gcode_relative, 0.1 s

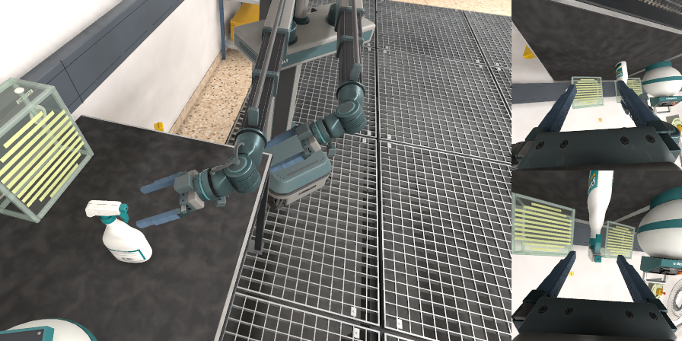R 594 -908 1086, -36 -86 -35, 92 -39 0, 80. L 575 -550 1038, -34 -76 -55, 91 -41 0, 80. Camera 1017 -892 1662, -52 35 -78, 51 86 3

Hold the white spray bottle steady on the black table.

T1 G91 G1 X-0.3 Y-0.1 Z1.1
T2 G91 G1 X-0.1 Y-0.5 Z0.8
